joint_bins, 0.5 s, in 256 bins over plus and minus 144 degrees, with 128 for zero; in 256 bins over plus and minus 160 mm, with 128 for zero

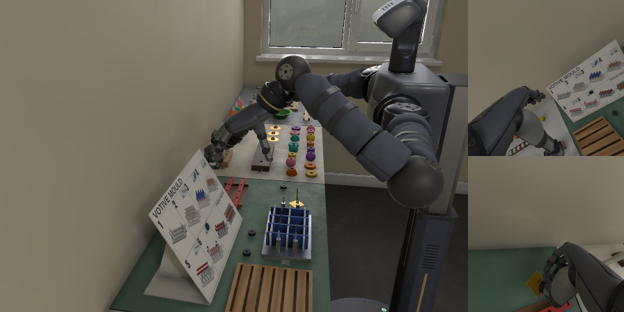R joints 75 32 -98 80 39 -64 107, 669 -176 93, 12 19 -97, 81 -58 -1, 0, tips 18 37 106, 19 52 108, 7 44 65, -10 41 58, -22 41 53. L joints 92 85 -59 116 86 -88 30, 449 399 427, 0 0 -100, -100 0 0, 96, tips 15 12 123, 21 -106 124, 4 -106 125, -13 -107 122, -28 -104 102. Torso joints 753. Base. Camera 319 1250 813, 16 -90 -41, -98 -17 -1

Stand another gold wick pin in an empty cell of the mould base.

130 130 126 146 126 125 127 0 128 128 128 128 128 128 128 128 128 128 129 127 128 128 128 128 128 128 128 128 128 128 255 128 128 128 128 128 128 128 128 128 128 128 128 128 128 128 129 128 128 128
